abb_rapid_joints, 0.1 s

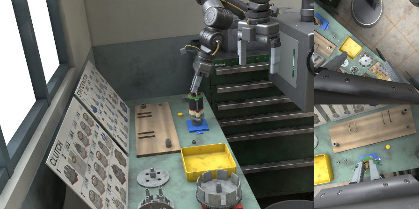R joints 126 11 -109 130 -69 1 27, 456 -99 967, 37 0 -93, 0 -100 0, 17. L joints 162 41 -113 130 -78 58 -157, 320 271 1160, 0 0 -100, -47 88 0, 110. Torso joints 637. Base. Camera 638 1266 1490, -2 -92 -39, -99 6 -10
T_ROB_R: MoveAbsJ [126.2,11.4,-109.4,130.1,-68.7,0.5,26.6], vmax, fine, tool0;
T_ROB_R: g_MoveTo 17.0;
T_ROB_L: MoveAbsJ [162.3,40.6,-112.7,129.8,-77.5,58.0,-157.3], vmax, fine, tool0;
T_ROB_L: g_MoveTo 110.0;
Set_torso [636.6];
Set_base [0.0,0.0,0.0];

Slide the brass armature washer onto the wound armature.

T_ROB_R: g_MoveTo 27.0;
Set_base [0.1,0.0,0.0];
